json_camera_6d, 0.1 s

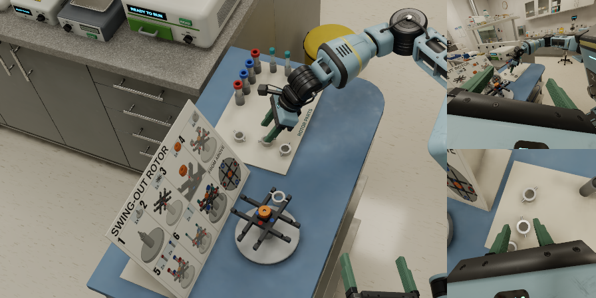R 125 -52 1670, -42 58 70, -12 -80 59, 48. L 289 219 1130, -9 -76 64, 96 10 26, 110. Base. Camera 2296, -11 -58 -81
{"right": {"position": [0.125, -0.052, 1.670], "rotation": [-0.902, -0.164, -0.399, -0.115, -0.800, 0.589], "gripper": 0.048}, "left": {"position": [0.289, 0.219, 1.130], "rotation": [0.262, -0.643, -0.720, 0.961, 0.103, 0.258], "gripper": 0.110}, "base": [0.000, 0.000, 0.000]}

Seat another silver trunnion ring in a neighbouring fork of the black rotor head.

{"right": {"position": [0.125, -0.051, 1.672], "rotation": [-0.902, -0.165, -0.398, -0.114, -0.800, 0.589], "gripper": 0.048}, "left": {"position": [0.289, 0.218, 1.130], "rotation": [0.262, -0.643, -0.720, 0.961, 0.103, 0.258], "gripper": 0.110}, "base": [0.000, 0.000, 0.000]}
